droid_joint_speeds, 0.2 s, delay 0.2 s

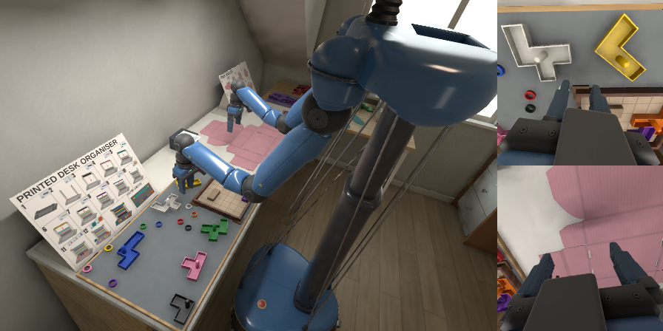R joints 16 23 86 0 -110 -16, 551 -352 139, 0 0 -100, 0 -100 0, 94. L joints -9 16 87 0 -104 -2, 528 144 85, -1 -1 -100, -19 -98 1, 36. Torso joints 745. Base. Camera 51 830 869, 24 -75 -61, -91 -39 12

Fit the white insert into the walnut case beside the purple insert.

[0.00, 0.00, 0.00, 0.00, 0.00, 0.00, 0.00, 0.21, 0.18, -0.29, -0.01, 0.11, -0.18, 0.62, 0.000, 0.000, 0.000, 0.00]
